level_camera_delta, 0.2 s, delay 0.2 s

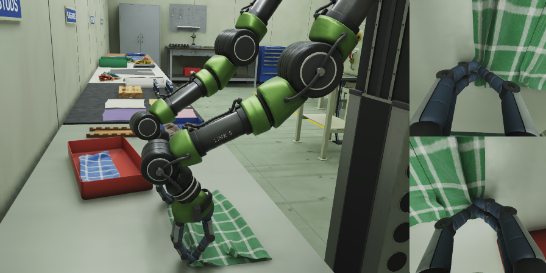R -83 479 965, 1 100 1, -97 1 -25, 0, tips 0 -6 144, 12 2 146, -12 1 147. L -10 479 692, 1 100 0, 97 -1 25, 0, tips 0 8 146, 12 -7 147, -12 -5 147. Base. Camera 1316, 1 29 96, 100 -4 0

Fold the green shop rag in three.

R502495502499500504500t500520489i500485492m500483490 L501495500499500504501t500475486i500519491m500518491 B500500500
